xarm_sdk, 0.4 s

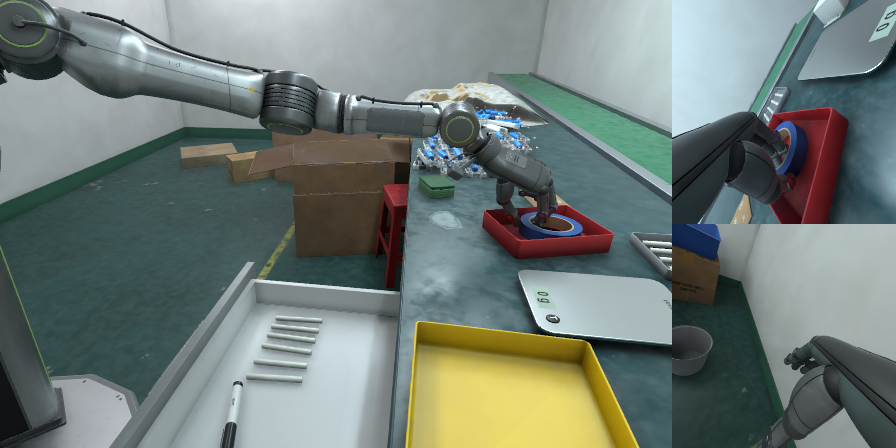R 729 -265 808, 0 0 -100, 100 0 0, 114, tips 18 -13 147, 25 124 148, 5 125 149, -15 125 145, -33 123 122. L 526 1016 781, -3 37 -93, -90 -42 -13, 11, tips 17 -40 148, 28 -70 149, 7 -69 149, -12 -51 67, -26 -50 60. Camera 969 246 1143, -75 51 -41, 57 82 -1
right.set_servo_cartesian([729.0, -264.8, 808.1, -179.9, 0.1, 90.0])
right.set_gripper_position(850)
right.move_thumb(17.7, -12.6, 147.0)
right.move_index(25.1, 124.1, 148.4)
right.move_middle(4.7, 124.6, 149.1)
right.move_ring(-14.9, 125.1, 144.7)
right.move_little(-33.4, 122.9, 122.4)
left.set_servo_cartesian([525.8, 1015.9, 780.7, -171.9, 20.0, -62.3])
left.set_gripper_position(85)
left.move_thumb(17.0, -40.2, 147.8)
left.move_index(27.8, -69.7, 149.3)
left.move_middle(7.2, -69.3, 149.5)
left.move_ring(-11.9, -51.0, 66.6)
left.move_little(-26.2, -49.8, 60.4)

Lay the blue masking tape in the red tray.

right.set_servo_cartesian([728.8, -264.9, 808.0, -179.9, 0.1, 90.0])
left.set_servo_cartesian([525.6, 1016.2, 774.7, -171.8, 20.2, -62.2])
left.set_gripper_position(1)
left.move_thumb(19.0, -59.8, 140.8)
left.move_index(26.6, -61.6, 146.3)
left.move_middle(6.4, -57.6, 144.2)
left.move_ring(-12.0, -51.3, 66.5)
left.move_little(-25.8, -49.8, 60.3)
